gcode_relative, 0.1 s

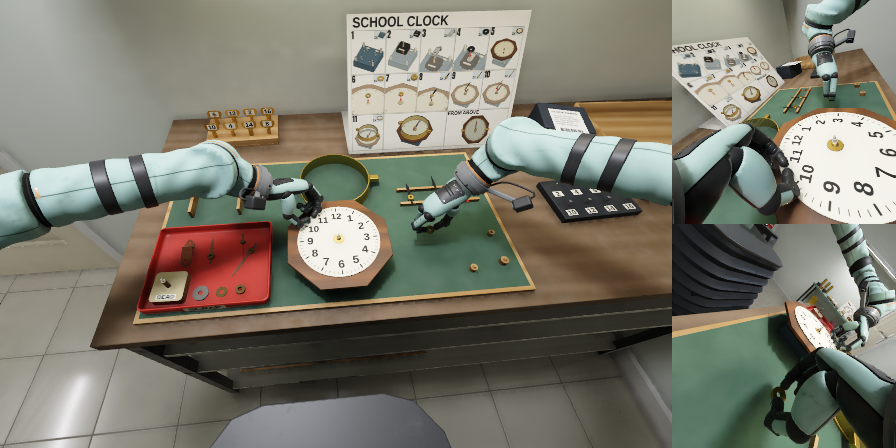R 462 -223 40, 0 1 -100, -18 98 1, 6, tips 15 25 91, 15 50 92, 5 37 56. L 483 4 65, -34 -36 -87, -71 70 -1, 0, tips 14 -31 90, 15 -48 92, 5 -37 62. Base. Head -5 46. Camera 148 -8 520, 58 -6 -81, -8 -100 1

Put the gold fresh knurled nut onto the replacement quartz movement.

T1 G91 G1 X-0.5 Y7.0 Z8.0 A0.0 B0.0 C0.0 S0.0
T2 G91 G1 X0.0 Y0.0 Z0.0 A0.0 B0.0 C0.0 S0.5
